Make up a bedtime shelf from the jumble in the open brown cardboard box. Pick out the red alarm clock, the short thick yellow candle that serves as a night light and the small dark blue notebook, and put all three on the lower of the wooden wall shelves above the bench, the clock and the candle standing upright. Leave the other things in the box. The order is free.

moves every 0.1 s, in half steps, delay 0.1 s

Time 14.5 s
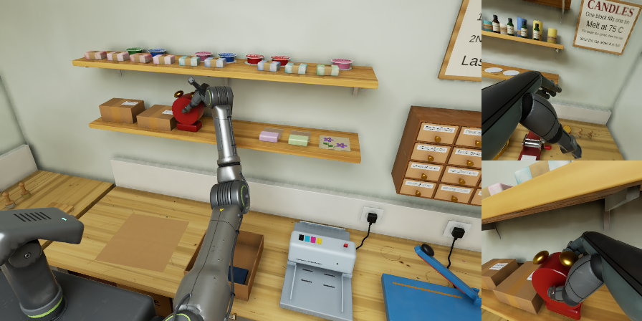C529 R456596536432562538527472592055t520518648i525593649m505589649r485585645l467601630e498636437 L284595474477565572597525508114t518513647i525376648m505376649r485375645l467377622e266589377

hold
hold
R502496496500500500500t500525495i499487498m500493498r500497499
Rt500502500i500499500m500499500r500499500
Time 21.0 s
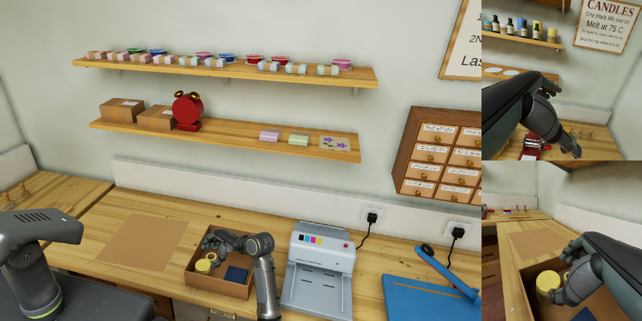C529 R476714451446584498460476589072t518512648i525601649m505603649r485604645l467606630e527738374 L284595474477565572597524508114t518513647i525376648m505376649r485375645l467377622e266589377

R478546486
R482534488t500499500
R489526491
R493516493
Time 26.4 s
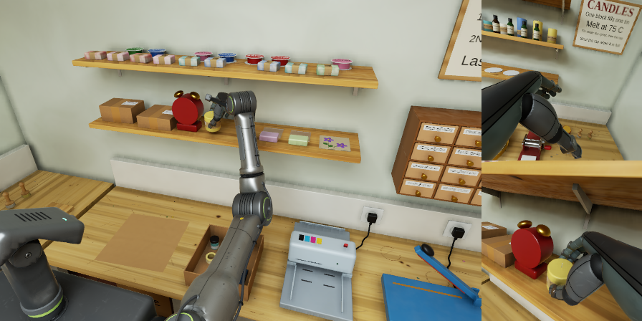C529 R479604521454581537506461592052t519522648i525593649m504591649r485585645l467587630e514642433 L284595474477565572597525508114t518513647i525376648m505376649r485375645l467377622e266589377

R509520520477504506500
hold
hold
hold
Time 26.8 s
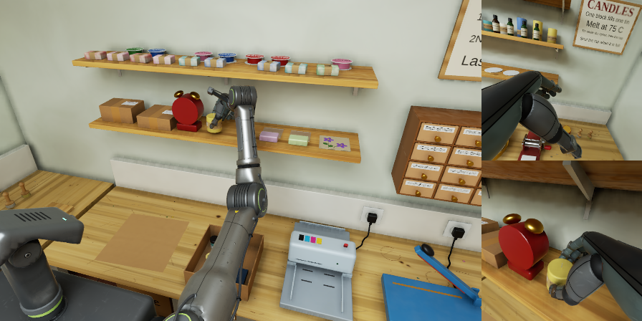C529 R480608527452584526510475596052t519522648i525593649m504591649r485585645l467587630e511636434 L284595474477565572597525508114t518513647i525376648m505376649r485375645l467377622e266589377

hold
hold
Rt502541487m501486496
R502502496
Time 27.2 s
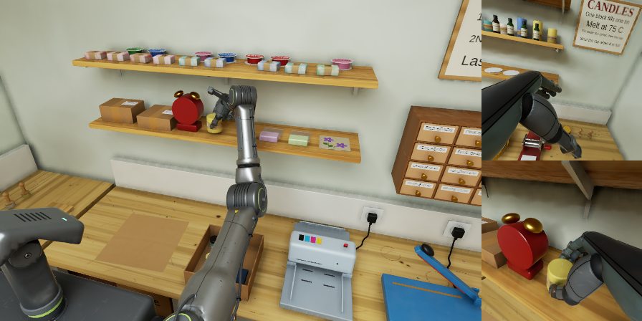C529 R480608527453584526510475596052t519522648i525593649m504591649r485585645l467587630e511636434 L284595474477565572597525508114t518513647i525376648m505376649r485375645l467377622e266589377

R502508496
R502512496
R502512496
R502512496
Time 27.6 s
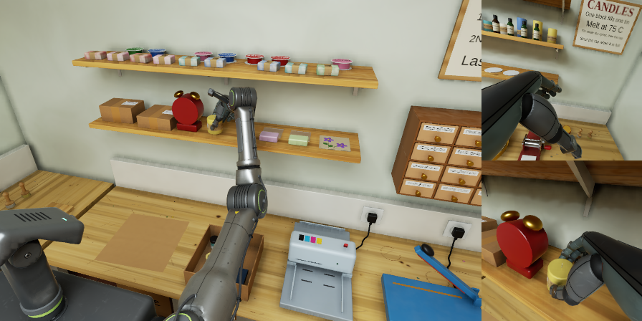C529 R480610527453584527510475596052t518522648i525593649m504591649r485585645l467587630e511637434 L284595474477565572597524508114t518513647i525376648m505376649r485375645l467377622e266589377

R502512496
R502512496
R502496496
hold
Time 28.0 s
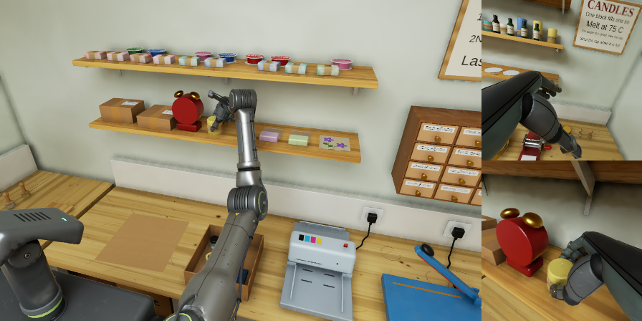C529 R480611527453584527510475596052t518522648i525593649m504592649r485585645l467587630e511639434 L284595474477565572597524508114t518513647i525376648m505376649r485375645l467377622e266589377

hold
hold
hold
hold
R502498496500500500500t502527494i499482497m501490498
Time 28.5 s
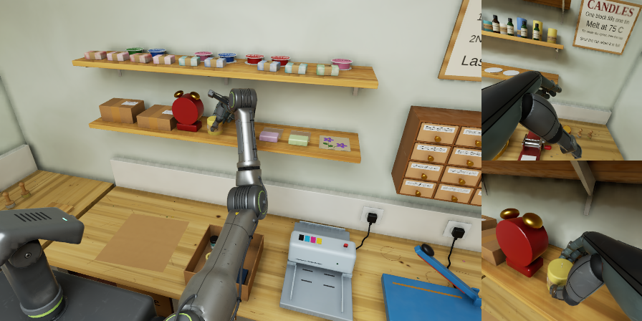C529 R481611527453584526510475596052t518522648i525593649m504591649r485585645l467587630e511638434 L284595474477565572597525508114t518513647i525376648m505376649r485375645l467377622e266589377

Rt501506500i500496500m500498500
Rt500499500i500501500m500501500
Rr500501500l500501500
Ri500501500m500501500r500502500l500502500
Rt500500499m500501500
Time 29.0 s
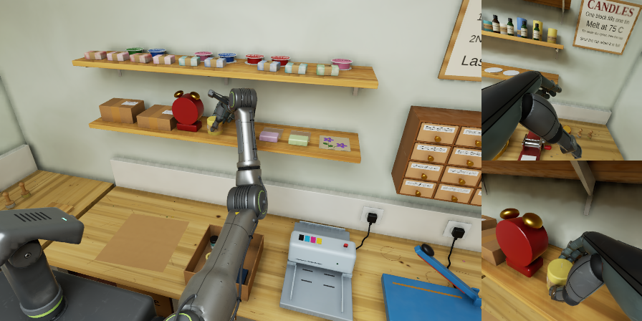C529 R481611527453584526510476596057t518519648i525595650m504593649r485585645l467587630e511638434 L284595474477565572597524508114t518513647i525376648m505376649r485375645l467377622e266589377

Rt500497500i500503500m500504500r500504500l500504500
Rt500492500i500507500m500508500r500510500l501509500
Rt500489500i500511499m500510500r500514500l500514500
Rt500491500i500509500m500509500r500513500l501511501
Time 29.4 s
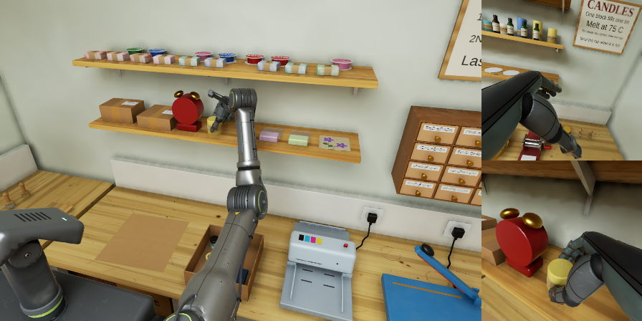C529 R481611527453584526510476596067t518514648i525600650m504599649r485593645l467595630e511638434 L284595474477565572597524508114t518513647i525376648m505376649r485375645l467377622e266589377

Ri500504500m500504500
Rt500499500i500499500m501500500l501502500
R501496494504500499500l500502499
R499486491517500496500i500497500m500498500
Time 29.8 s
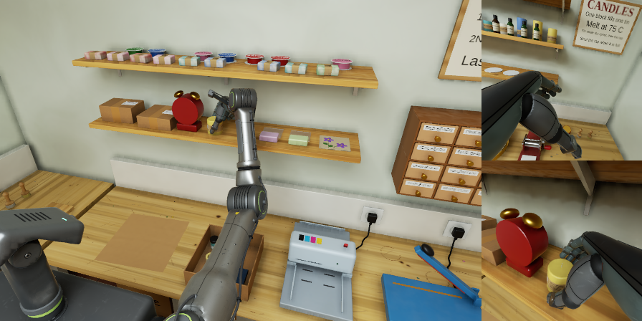C529 R481611527453584526510475596079t518508648i525606649m505605649r485603645l468604631e511638434 L284595474477565572597524508114t518513647i525376648m505376649r485375645l467377622e266589377

R498478487530500491500
R498474482543500488500
R497476481546500486500
R495478479547500487500
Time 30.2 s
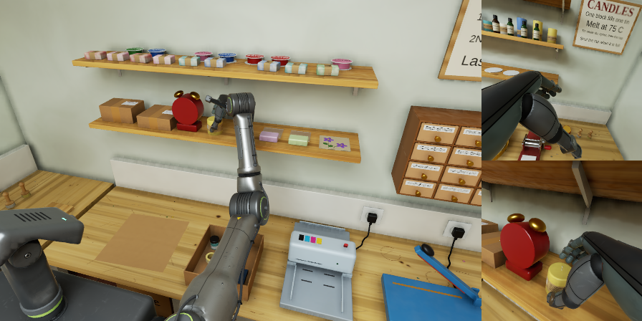C529 R480608526456582537509462592077t518508648i525603649m504603649r485603645l467606630e513644434 L284595474478565572597524508114t518513647i525376648m505376649r485375645l467377622e266589377

R493480468541500489500
R483478439529498493500
R475480406517498496500
R468484379
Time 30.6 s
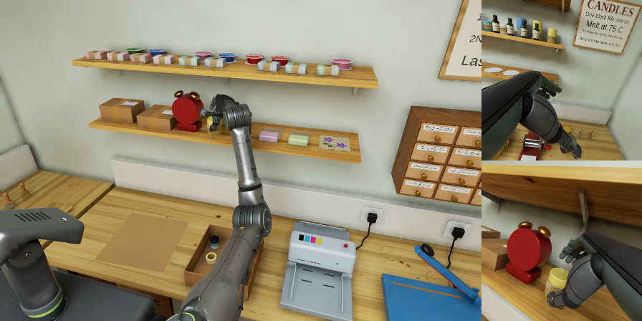C529 R479604523462573556506441581077t518508648i525603649m504603649r485603645l467606630e515655433 L284595474478565572597524508114t518513647i525376648m505376649r485375645l467377622e266589377

R469498369502498499500
R477518373502494492500
R487538385504490485500
R499550406508484476500
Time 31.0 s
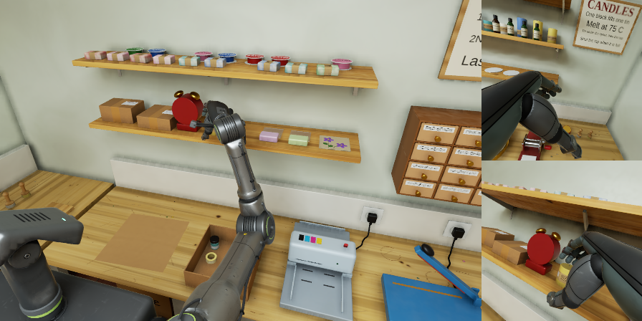C529 R474604501463571559503437578077t518508648i525603649m504603649r485603645l467606630e518661432 L284595474478565572597524508114t518513647i525376648m505376649r485375645l467377622e266589377

R506556423510478469500
R509560438511474463500
R512562446513474462500
R515564454515474461500
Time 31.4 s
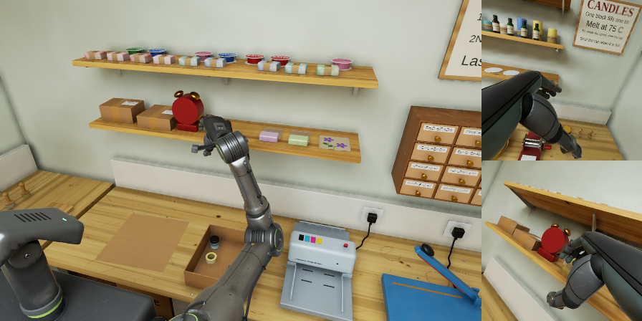C529 R475613489469573561484433572077t518508648i525603649m504603649r485603645l467606630e525669427 L284595474478565572597525508114t518513647i525376648m505376649r485375645l467377622e266589377

R517566457515474461500
R518568459515474461500
R518570456515474461500
R521576452513476462500
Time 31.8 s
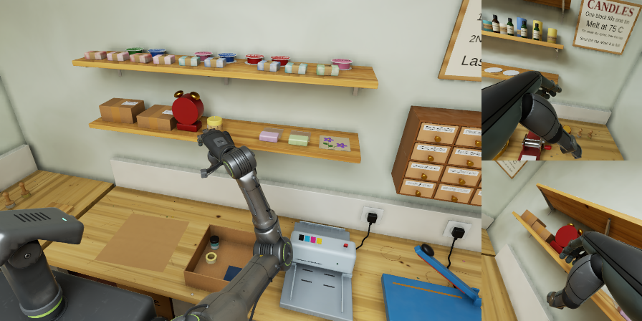C529 R477624482477574564459433562077t518508648i525603649m504603649r485603645l467606630e532678421 L284595474478565572597524508114t518513647i525376648m505376649r485375645l467377622e266589377

R523586448511476463500
R526598442505478468500
R528608438498480472500
R531614435491480472500
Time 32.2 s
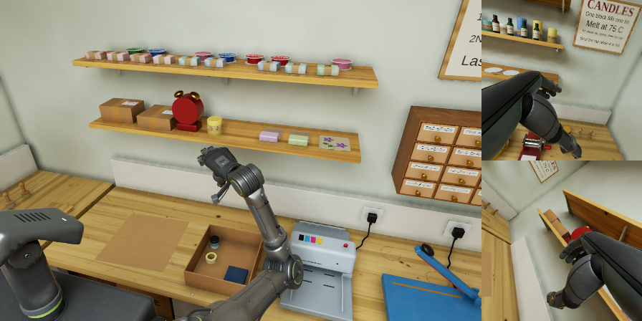C529 R481639474484574566439440551077t518508648i525603649m504603649r485603645l467606630e539688413 L284595474478565572597524508114t518513647i525376648m505376649r485375645l467377622e266589377

R533616434486480473500
R530618434484480470500
R530616434482478466500
R528618435481478465500
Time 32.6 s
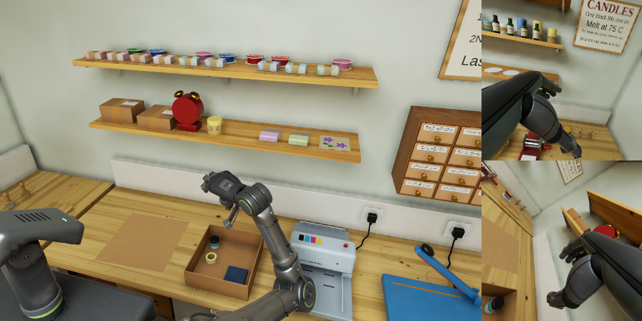C529 R486658464489580560425454547077t518508648i525603649m504603649r485603645l467606630e547698401 L284595474478565572597524508114t518513647i525376648m505376649r485375645l467377622e266590377

R528616435481476465500
R528618435481476465500
R528616435482476464500
R528616438484478465500
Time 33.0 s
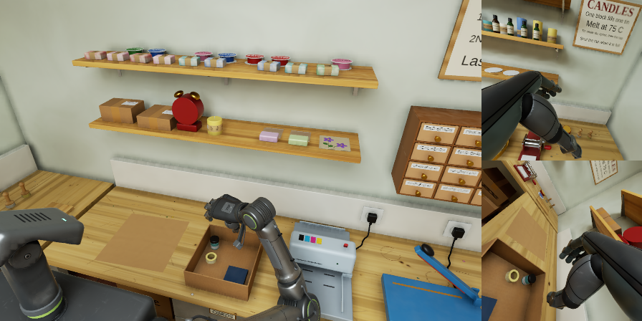C529 R491678453499586551412476540077t518508648i525603649m504603649r485603645l467606630e549706392 L284595474478565572597524508114t518513647i525376648m505376649r485375645l467377622e266590377

R527610440484480470500
R523600445486484476500
R521586452489488481500
R516568463493492486500
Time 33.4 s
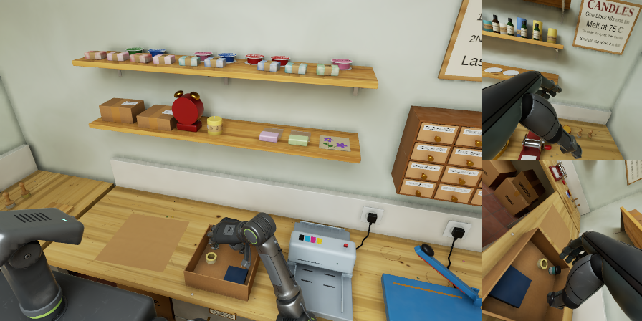C529 R495696444509589544405494531077t518508648i525603649m504603649r485603645l467606630e548716383 L284595474478565572597524508114t518513647i525376648m505376649r485375645l467377622e266589377

R513548472496494491500
R508528483497498495500
hold
hold
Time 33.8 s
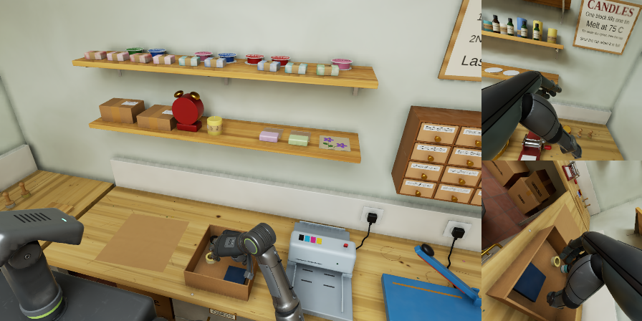C529 R497704439512590542404500528077t518508648i525603649m504603649r485603645l467606630e546722377 L284595474477565572597524508114t518513647i525376648m505376649r485375645l467377622e266589377

hold
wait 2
Rt500497501i498504501m500491498r500497499
Rt500490501i496511501m501472485r500474492l502486502
Rt500483500i494517499m502453459r501454471l506457494
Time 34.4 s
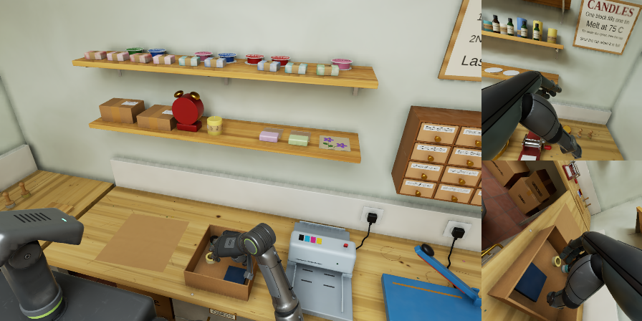C529 R497705439512590542404500528077t518507648i525604650m504601649r485603645l467606630e546723377 L284595474477565572597525508114t518513647i525376648m505376649r485375645l467377622e266589377

Rt501483498i495515497m502463451r503451445l509440465
Rm502480458r503473448l505457445
Rt500495499r502491469l502486454
Rm501498491l499502476
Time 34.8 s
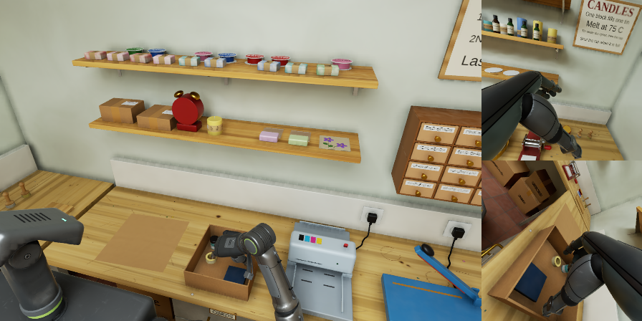C529 R497705439512590542404500528082t518489647i519623648m507554597r488548592l475544597e546723377 L284595474477565572597525508114t518513647i525376648m505376649r485375645l467377622e266589377

Rr500500497l500502493
Rr500501495l501500496
hold
hold
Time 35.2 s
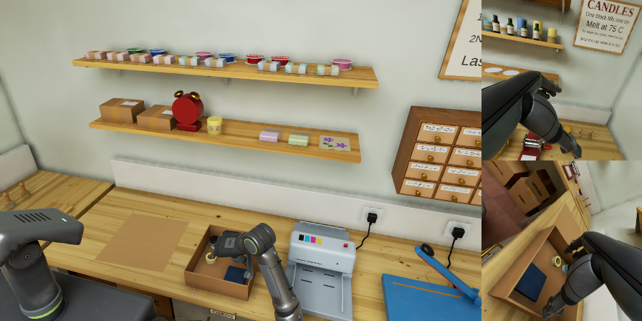C529 R497705439512590542404500528083t518487647i518624647m508552589r488548581l475546573e546723377 L284595474477565572597524508114t518513647i525376648m505376649r485375645l467377622e266589377

R502514499t500507501i499491502
R502532503t500509501
R503556508500498500500t500508501
R504570509t500505501i500494501m500500499l500500499
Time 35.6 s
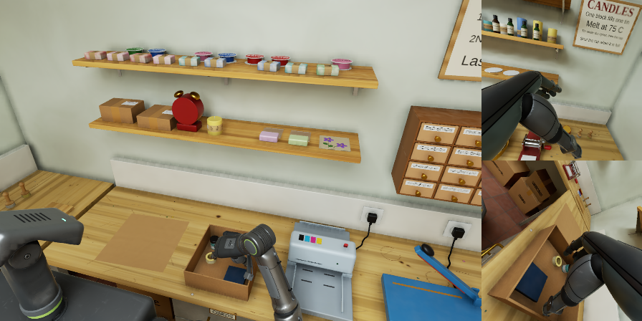C529 R497707440512590542404500528073t518493648i518617649m508552589r488548579l475546571e545724376 L284595474477565572597524508114t518513647i525376648m505376649r485375645l467377622e266589377

R504576509t500513502i501485502m500500497r500500497l500501497
R504576507t500503500i500498500m499500500r499500500l500501500
R503570505t500508501i500494501m500500498r500500498l500500499
R502564503t500493499i500509499m500500502r500500502l500500502
